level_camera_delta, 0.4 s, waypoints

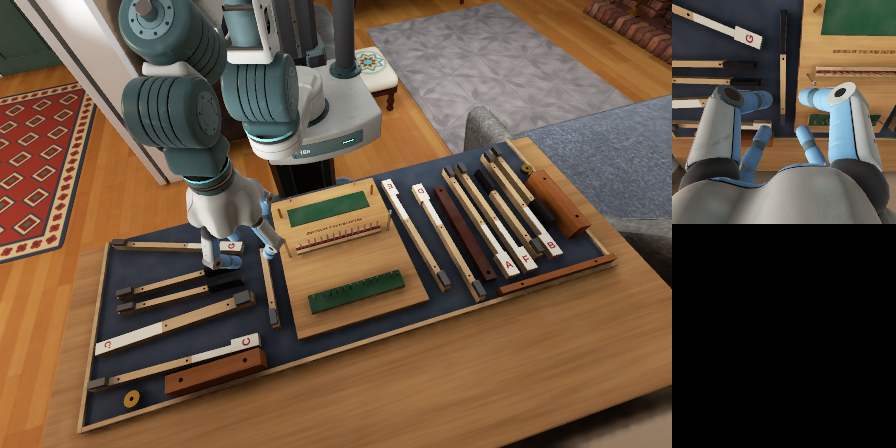R -178 459 278, 0 100 1, 88 0 -48, 54, tips 0 -34 158, 39 0 158, 0 39 158, -39 0 158. Base. Camera 621, -5 83 56, 100 6 0

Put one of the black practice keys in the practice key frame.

R501507499500501500472t500516496i480500495m500480495r520500495
